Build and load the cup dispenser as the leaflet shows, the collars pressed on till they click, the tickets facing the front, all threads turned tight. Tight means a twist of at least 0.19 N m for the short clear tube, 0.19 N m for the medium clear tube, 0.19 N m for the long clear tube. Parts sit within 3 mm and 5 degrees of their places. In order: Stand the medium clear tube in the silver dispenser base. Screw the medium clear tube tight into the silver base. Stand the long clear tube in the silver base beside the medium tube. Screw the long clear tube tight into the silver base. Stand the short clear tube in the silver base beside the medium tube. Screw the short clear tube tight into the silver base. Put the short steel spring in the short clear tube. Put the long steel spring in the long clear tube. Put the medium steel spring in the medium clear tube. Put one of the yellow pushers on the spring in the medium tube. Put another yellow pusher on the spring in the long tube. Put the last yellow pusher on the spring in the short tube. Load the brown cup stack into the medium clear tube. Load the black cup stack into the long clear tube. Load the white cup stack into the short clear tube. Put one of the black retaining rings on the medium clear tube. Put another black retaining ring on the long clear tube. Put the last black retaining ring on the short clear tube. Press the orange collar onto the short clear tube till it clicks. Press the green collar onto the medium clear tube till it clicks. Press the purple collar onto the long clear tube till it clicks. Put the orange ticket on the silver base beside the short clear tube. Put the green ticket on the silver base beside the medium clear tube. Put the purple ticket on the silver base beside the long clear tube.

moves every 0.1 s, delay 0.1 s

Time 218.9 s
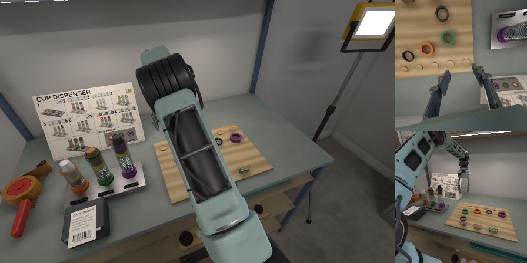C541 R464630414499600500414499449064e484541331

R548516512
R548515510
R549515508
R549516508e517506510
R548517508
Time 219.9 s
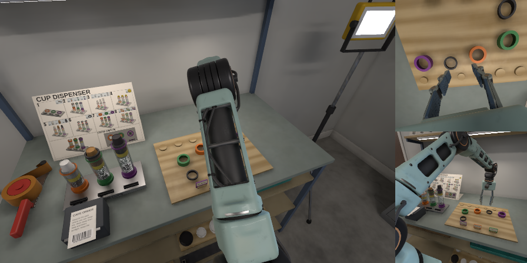C541 R513648424499600500414499449064e506548343

R517514503
R510513502
R504507501
hold
hold
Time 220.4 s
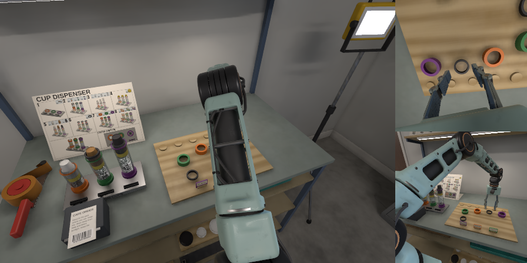C541 R520654426499600500414500449064e508551345

hold
R499511499
R499520499499499500500
R499521500
R500515501
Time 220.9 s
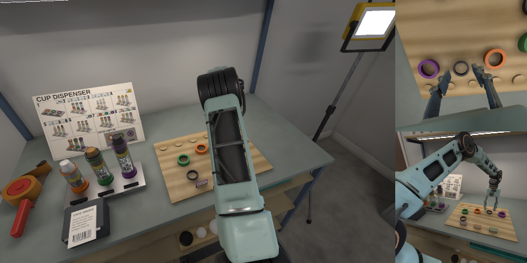C541 R520660425500600499414499449064e508555346

R500508499
hold
R500500500
R500500500500500500475
hold
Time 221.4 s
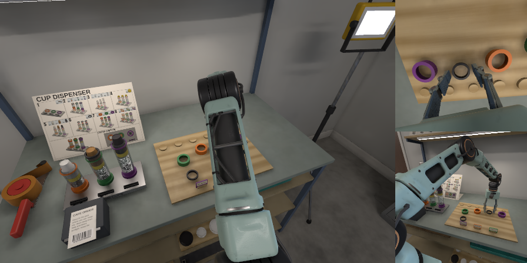C541 R519663425500600499414499449064e508556347

hold
hold
hold
hold
hold
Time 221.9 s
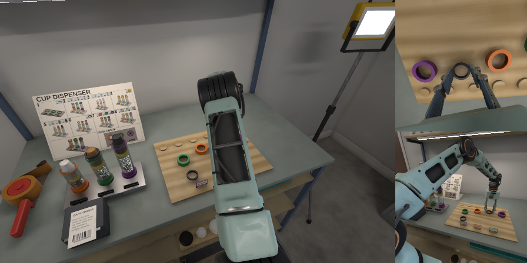C541 R520663425500600499414499449049e508556347

hold
R500491500
R499480500
R495471498
R491467496
R483463492
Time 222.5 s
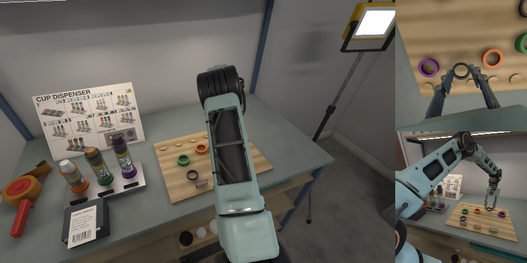C541 R518652424500600500414499449049e507549343

R476462487
R469465483e480473479
R464469481
R460473480
R459477479
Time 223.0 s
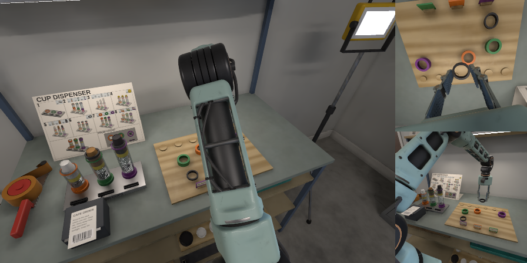C541 R500634415500600500414500449049e498535332

R458480478
R457481477
R456481477500501500500
R457481478
R456481478
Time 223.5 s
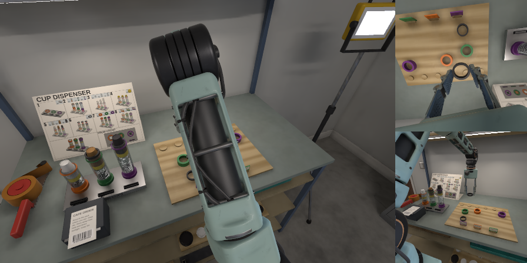C541 R477623403500600500414500449049e489526320

R457482478
R457482478
R457481477
R456480477e485496483
R456482478
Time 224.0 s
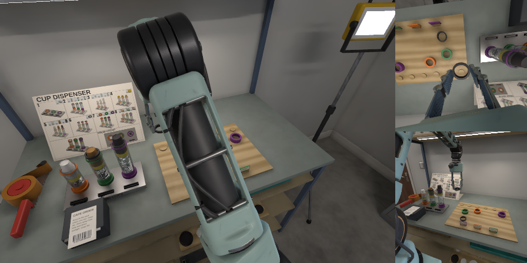C541 R453612390500600500414500449049e482522310

R456482478
R458483479
R461486480
R465490482
R469493485
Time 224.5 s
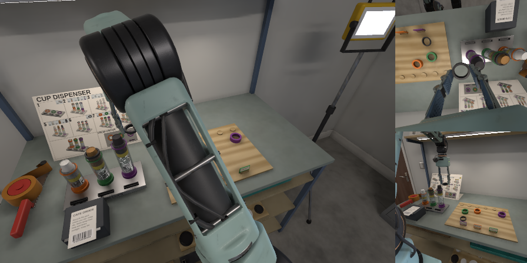C541 R431604379500600500414500449049e476522304

R474497487
R482503490
R489507494
R494506497
hold
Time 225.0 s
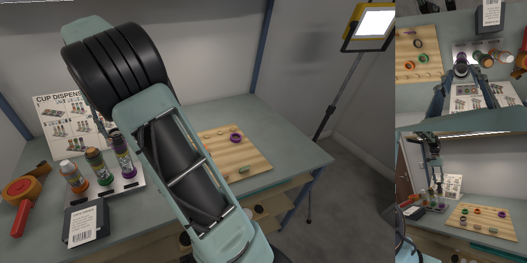C541 R422605374500600499414500449049e472523303

hold
hold
hold
R500503501
R500508501
R500517501
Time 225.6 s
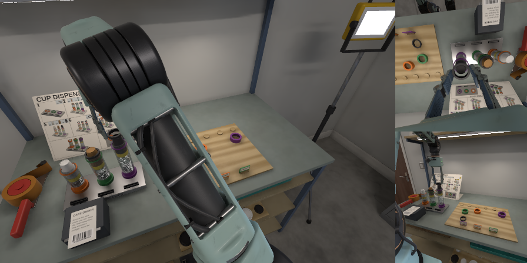C541 R422606374500600499414499449049e472524303

R500522501
R501515500
R500505500
hold
hold
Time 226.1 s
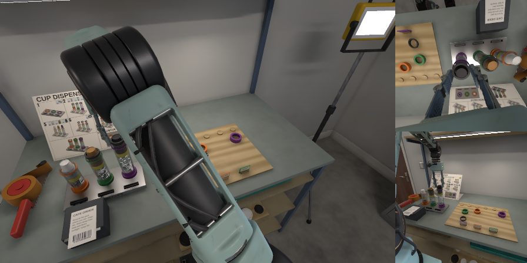C541 R422613374500600499414499449049e471525304

hold
R500501499
R500503499
R500504500
R500503500
hold
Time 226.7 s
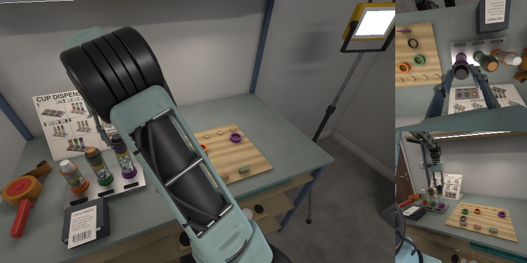C541 R422614374500600499414499449049e471525304

hold
hold
R500500500500500500515
hold
hold
hold
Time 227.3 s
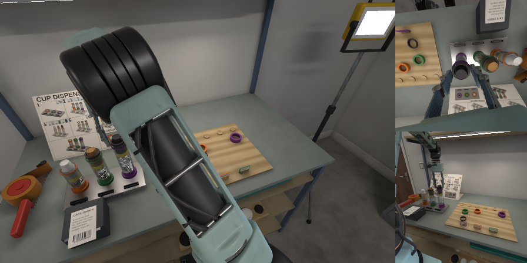C541 R422614374500600499414499449064e471525304

hold
hold
R500489500
R501478500
R510475497
R521480492
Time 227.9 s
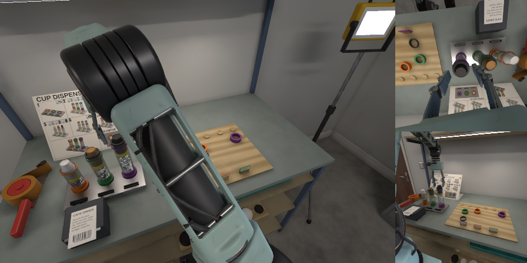C541 R422608374499600500414499449065e473522302

R533495488501501500500
R540510485502501501500
R542520484502501501500
R543524485502501500500
R541527488502502500500
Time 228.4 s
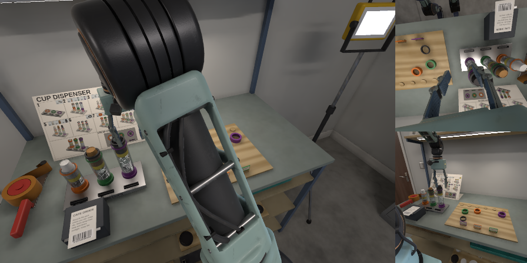C541 R442611367498600503413500450065e486511292

R542528490502502501500
R542528494502502501500
R541528498502502501500
R539530503502501501500
R539531508502501501500e501503510
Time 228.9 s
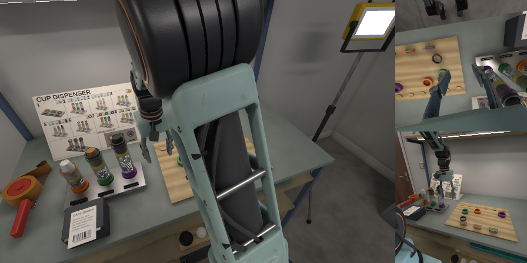C541 R465627364496600507411500454065e495508291

R536531512502502501500
R534531514502502500500
R531529514502501500500
R526527512502501500500
R521524509502501500500
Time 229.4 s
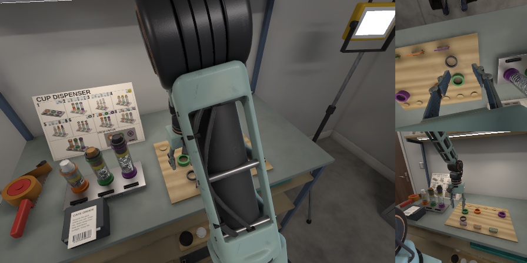C541 R483643371495599511410500456065e495513302

R515522507
R510519504
R505515502
R502508501
hold
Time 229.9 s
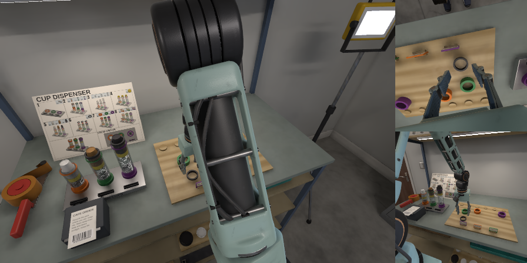C541 R489653373495599512410500456065e495516309

hold
hold
R500510500500500501500
R499520499
R500522499
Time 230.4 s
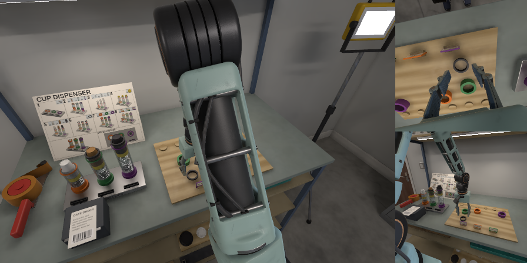C541 R489658373494599512410500456065e495518312

R499516500
R500508500
hold
hold
R500500500501500500475
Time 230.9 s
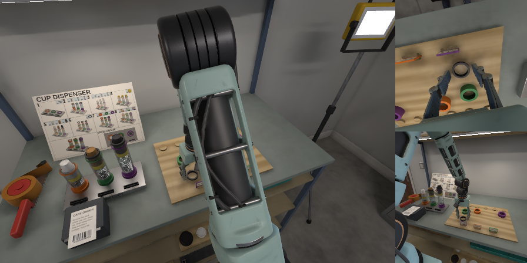C541 R489662373494599512410500456065e495520315

hold
hold
hold
hold
hold
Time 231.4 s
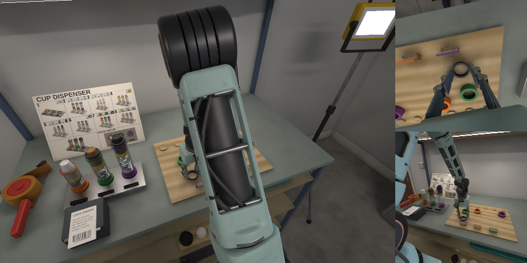C541 R489662373494599513410500456049e495520315

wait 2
R499491500
R496481499
R488475496
R480474493
R470474489
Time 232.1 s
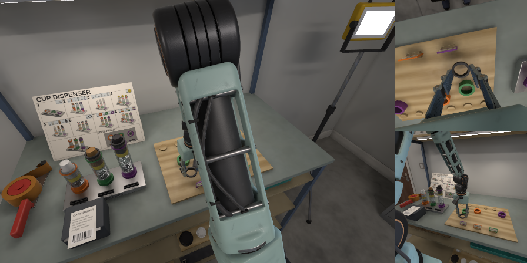C541 R485654372494599513410500456049e494515307

R462475487
R457477487
R454480486
R453482485
R453483485
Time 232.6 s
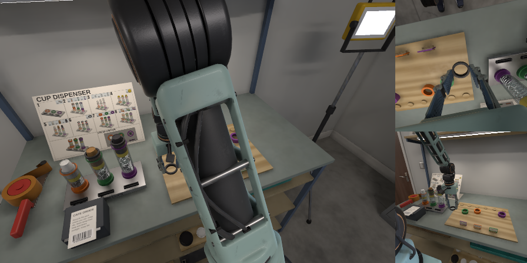C541 R463641365494599513410500456049e487511293

R453483486
R453482485e486501485
R453483484
R453483485
R452483486
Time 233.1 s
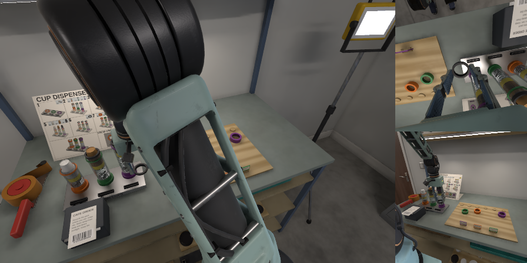C541 R437632356494599513410500456049e480512286

R453483485
R453483485
R452483485
R452483486
R451484488
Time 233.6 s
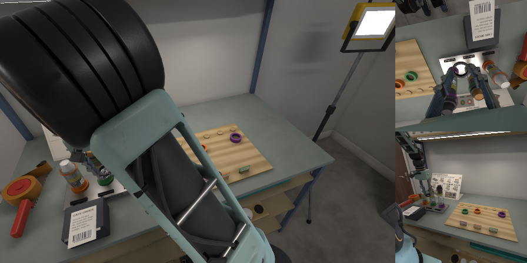C541 R411622347494599512410500456049e471516282

R450486494
R451490501
R456496510
R463500516
R472504521
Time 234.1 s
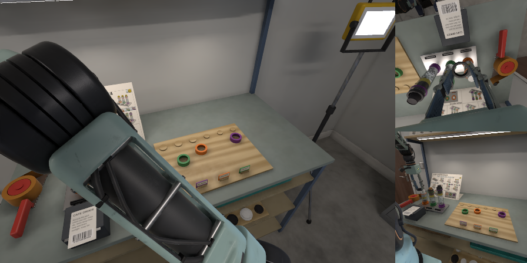C541 R386617347494599512410500456049e457529287

R481506522501501501500
R487506519
R492505515
R496503508
R499501503
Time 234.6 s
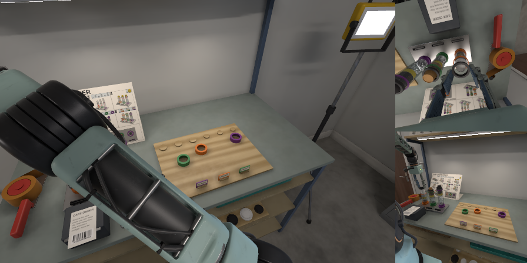C541 R378619357494599513410500457049e451539294

hold
hold
R500503499
R500508498e498501496
R500517498e496503496
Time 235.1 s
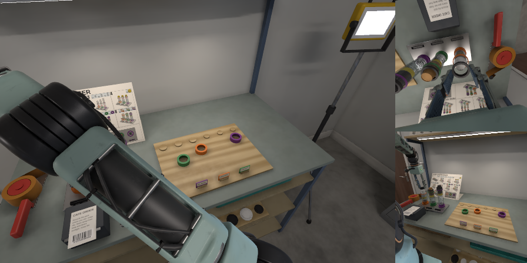C541 R378620357494599513410500457049e450539294

R500523499e496504498
R501517501e498503500
R500506500e500501500
hold
R500499500
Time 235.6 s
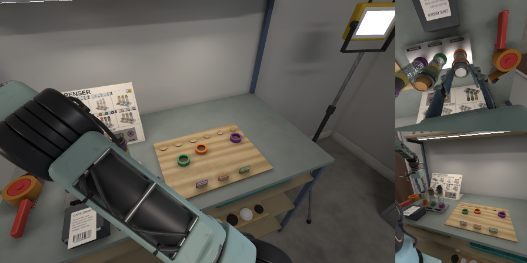C541 R378628356494599513410500457049e449540294

hold
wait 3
R500503500
R500505500
hold
hold
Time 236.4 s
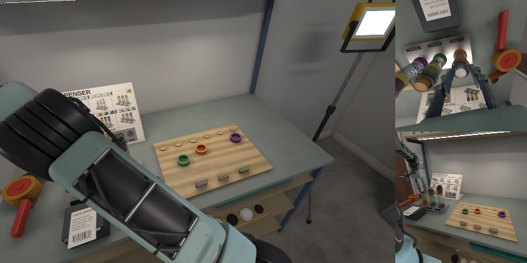C541 R377628357494599513410500457049e449540294

R499502500
R498501500
hold
R498501500
hold
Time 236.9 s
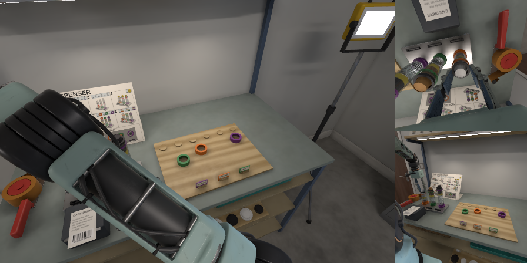C541 R377628356494599513410500457049e449541294

R500502500
hold
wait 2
R500501501
R500500502
R501500503
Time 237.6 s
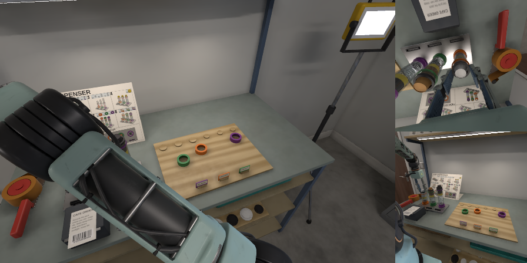C541 R377628356494599513410500457049e449540294

hold
R501501502
R500502501
R500502500
R500502501500500500500
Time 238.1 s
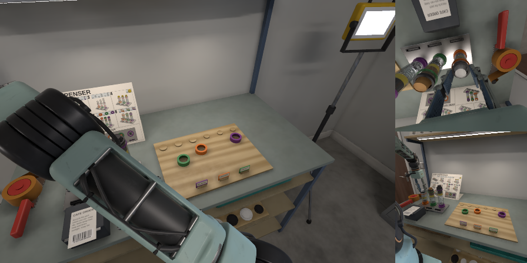C541 R377628357493599513410500457049e449540294

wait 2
R501501501
R501500502
hold
R499500502
R498500501
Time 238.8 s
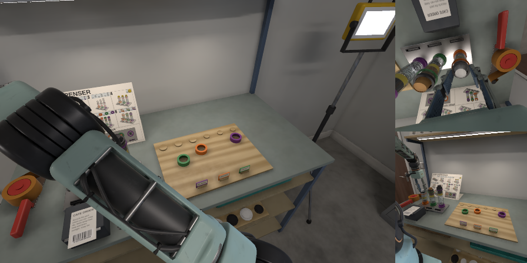C541 R378628357493599512410499457049e449540294

R498500500
R499500499
R500500498
R501500499
R502500500
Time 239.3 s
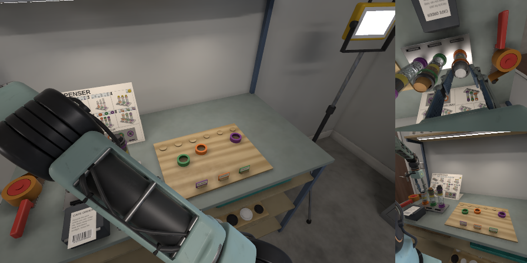C541 R378628356493599513410500457049e449540293

R502501501
R501501502
R500501501
R499501501
R499501500
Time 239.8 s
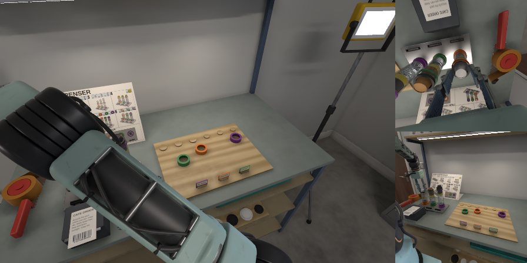C541 R378629356493599512410499457049e449540294

hold
hold
R500492500
R500483500
R500478500
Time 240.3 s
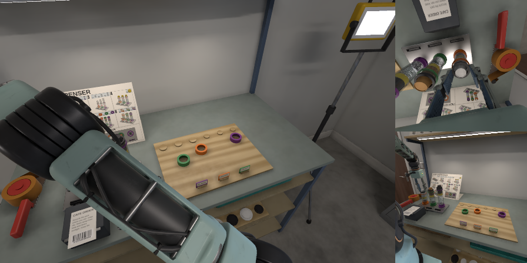C541 R378625356493599513410499457049e450539294

R500481500
R500489501
hold
R500500500
hold
R499501500499500500500
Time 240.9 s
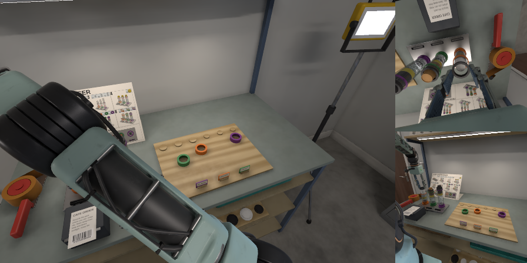C541 R378620356494599513410500457049e451538294

R499504500496500499500
R499508501493500497500
R499517501
R499522500
R500514499
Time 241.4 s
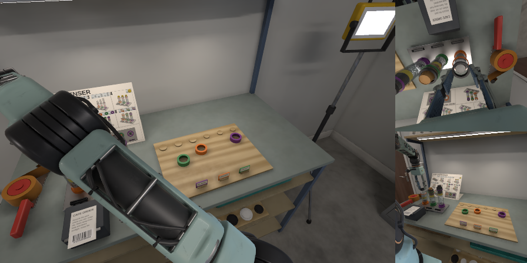C541 R377625357497600506410499457049e448544298

R500505499
hold
hold
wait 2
R501502500
R501504500
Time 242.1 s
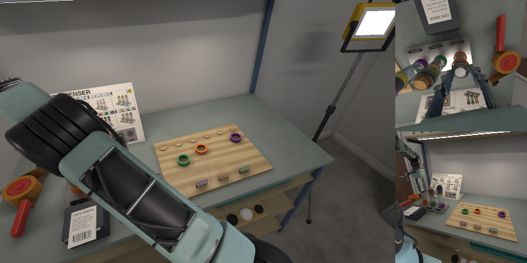C541 R377628357496600506410499457049e448544298

R500503500
hold
hold
R500500500500500499515
hold
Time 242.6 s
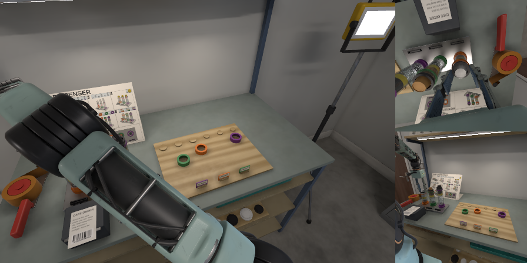C541 R377629357497600506410500457049e448545298

hold
hold
hold
hold
R499489502
R499478506500500500508
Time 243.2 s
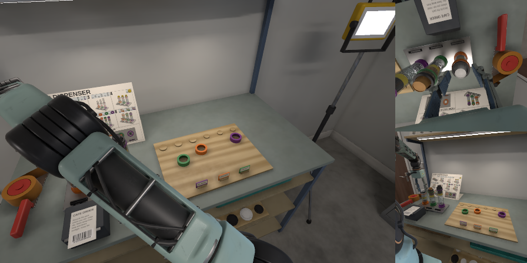C541 R377628357497600506410500457064e448545299

R501477519
R504482532
R515490540
R528495542500500501500
R538501538
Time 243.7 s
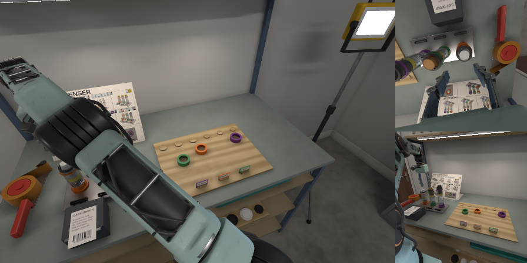C541 R382619371497600506410500457072e451551310

R543505534
R544509529501500500500
R545511526e517482502
R548512524501500500500e517483502
R549512523501500500500
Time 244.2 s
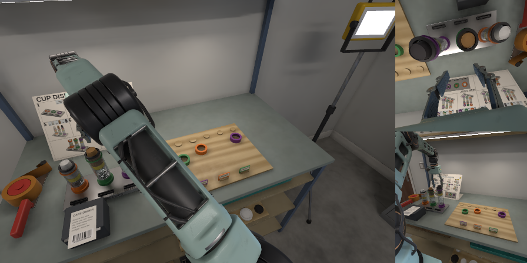C541 R405623388496600507410499457072e461541314

R548512520501500500500
R549513519501500500500
R550513518501500500500
R551513516501500500500
R552512514
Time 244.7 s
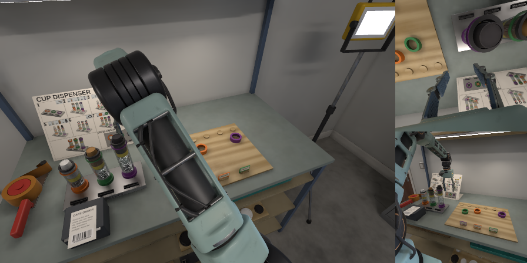C541 R432630400495599509410499457072e472534317

R551512512501500500500
R551512511
R552512510501500500500
R552512508e517495505
R552513506501500500500
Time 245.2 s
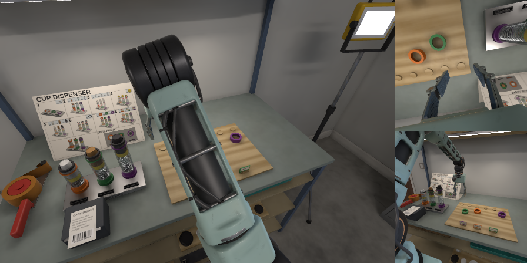C541 R460636406494599510410499457072e484530321

R551514506
R550514506
R547514505
R541514505501500500500
R533515503
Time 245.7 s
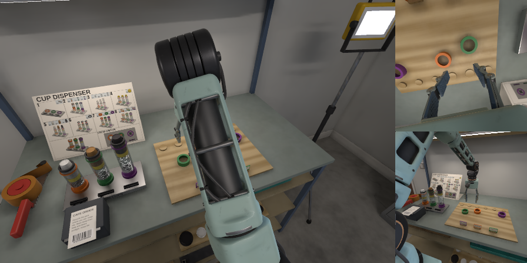C541 R487644409494599511410499456072e495530326

R527515503
R519514502
R512513501
R505508500
hold
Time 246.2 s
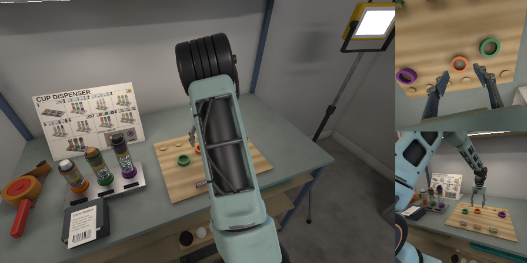C541 R499652411494599512410499456072e499532330

R500500500
hold
R500501500
R500509500
R500517500
R500519500
